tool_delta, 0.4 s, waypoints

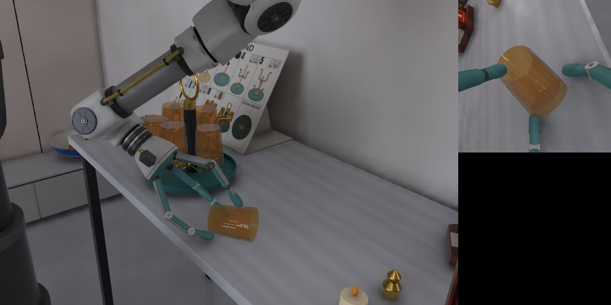R -7 445 688, 76 59 -28, -55 81 20, 77, tips 0 -45 200, 39 22 200, -39 22 200. Base. Camera 482, 0 41 91, 100 -1 0

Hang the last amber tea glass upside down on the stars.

R500500500500500500498t500502500i498499500m502498500 B500500500
